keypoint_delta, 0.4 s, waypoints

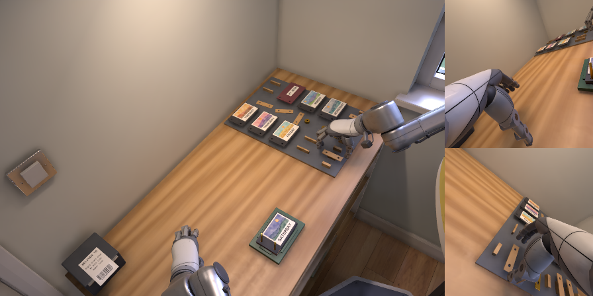R 299 903 758, -2 100 1, -79 -2 62, 75, tips 11 5 134, 26 96 135, 7 97 136, -10 44 71. L -144 889 401, 6 94 33, 24 31 -92, 104, tips 9 10 133, 25 -112 135, 6 -113 135, -11 -113 131. Base. Camera 956, -6 75 66, 100 9 0

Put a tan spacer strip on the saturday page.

R500522500496500503503500497t500500500i500500500m500500500r500500499 L500500500
